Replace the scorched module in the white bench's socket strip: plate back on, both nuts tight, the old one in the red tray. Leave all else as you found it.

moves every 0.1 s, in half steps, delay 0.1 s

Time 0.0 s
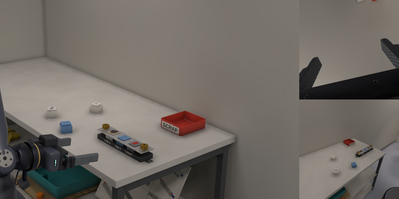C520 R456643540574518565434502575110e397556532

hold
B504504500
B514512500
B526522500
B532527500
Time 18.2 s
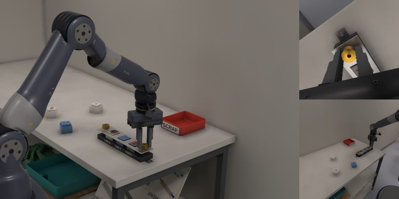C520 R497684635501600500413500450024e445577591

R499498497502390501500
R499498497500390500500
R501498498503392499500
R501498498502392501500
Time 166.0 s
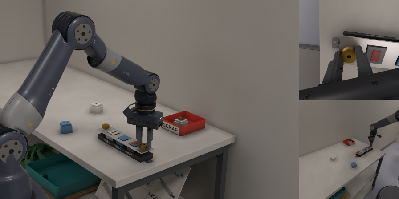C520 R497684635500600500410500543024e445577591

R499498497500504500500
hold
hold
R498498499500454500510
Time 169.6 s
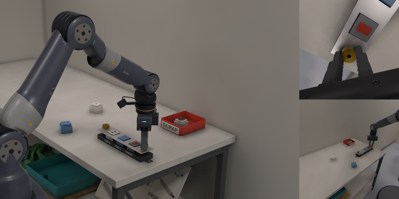C520 R497684635501600501517499599024e445577591

R499498497500610500500
R499498497500612500500
R499498497500612500500
R499498497500608500500
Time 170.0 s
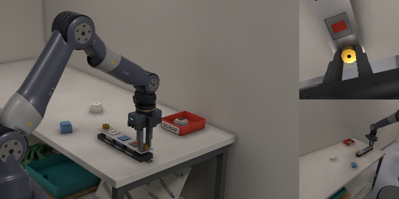C520 R497685635501600501585499553024e445577591

R499498497500608500500
R499498497500608500500
R499498497500610500500
R499498497500610500500
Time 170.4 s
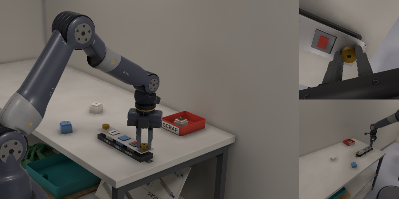C520 R497685635501600501597499474024e445577591

R499498497500610500500
R499498497500610500500
R499498497500610500500
R499498497500610500500
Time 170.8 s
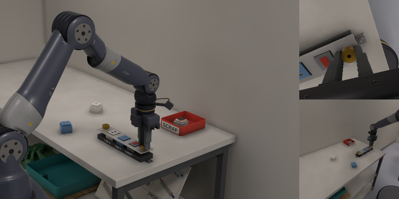C520 R497685635501600501545500411024e445577591

R499498497500610500500
R499498497500610500500
R499498497500608500500
R499498497500612500500
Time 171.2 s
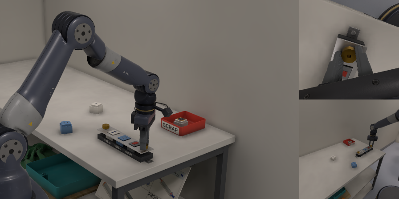C520 R497685635501600501465501406024e445577591

R499498497500610500500
R499498497500608500500
R499498497500612500500
R499498497500610500500
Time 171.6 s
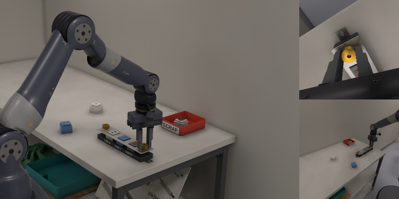C520 R497685635501600501407501464024e445577591

R499498497500608500500
R499498497500610500500
R499498497500602500500
R499498497500564500500
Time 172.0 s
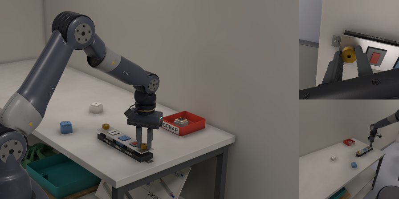C520 R497685635501600501406501535024e445577591

hold
hold
hold
R499498497500454500510
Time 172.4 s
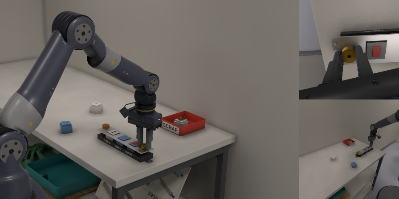C520 R497685635501600501420500560024e445577591

R499498497500408500500
R499498497500392500500
R498498499500390500500
R498498499500388500500
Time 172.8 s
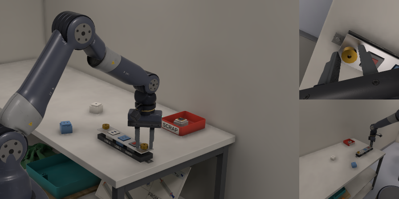C520 R497685635501600501400501500034e445577591

R498500499500388500500
R499500497500392500500
R501498498500392500500
R501498498500390500500
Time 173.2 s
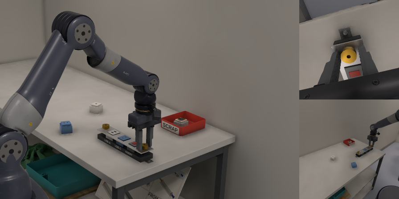C520 R497685635501600500433501426034e445577591

R498498499500388500500
R498498499500390500500
R499498497500392500500
R499500497500390500500
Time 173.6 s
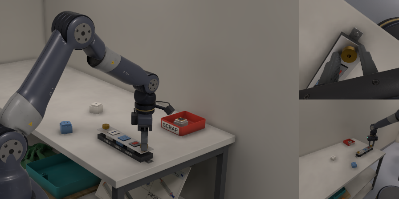C520 R497685635501600501511500401034e445577591

R499500497500390500500
R500498500500390500500
R500498500500390500500
R499498497500392500500
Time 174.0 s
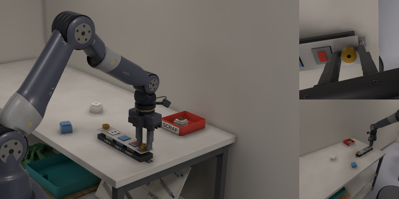C520 R497685635501600501581499441034e445577591

R499498497500390500500
R498498499500388500500
R498500499500388500500
R499500497500392500500
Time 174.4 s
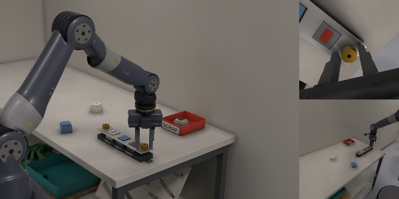C520 R497685635501600501598499520034e445577591

R499498497500390500500
R500498500500392500500
R500498500501390498500
R499498497500388500500
